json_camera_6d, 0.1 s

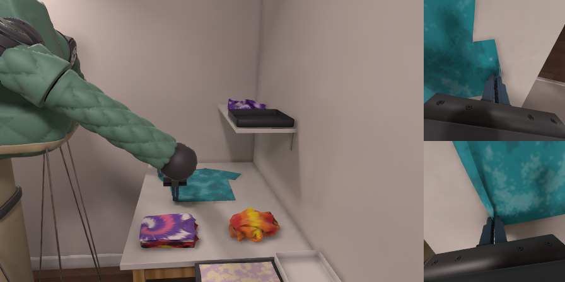R -178 280 1481, -1 96 27, 99 -2 10, 4. L -301 197 1765, -1 96 27, -99 2 -11, 4. Base. Camera 1472, 2 -96 -27
{"right": {"position": [-0.178, 0.280, 1.481], "rotation": [-0.103, -0.274, 0.956, 0.995, -0.017, 0.102], "gripper": 0.004}, "left": {"position": [-0.301, 0.197, 1.765], "rotation": [0.107, 0.271, -0.957, -0.994, 0.019, -0.106], "gripper": 0.004}, "base": [0.000, 0.000, 0.000]}

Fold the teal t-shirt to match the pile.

{"right": {"position": [-0.178, 0.281, 1.481], "rotation": [-0.103, -0.272, 0.957, 0.995, -0.014, 0.103], "gripper": 0.006}, "left": {"position": [-0.301, 0.192, 1.764], "rotation": [0.107, 0.269, -0.957, -0.994, 0.017, -0.107], "gripper": 0.007}, "base": [0.000, 0.000, 0.000]}
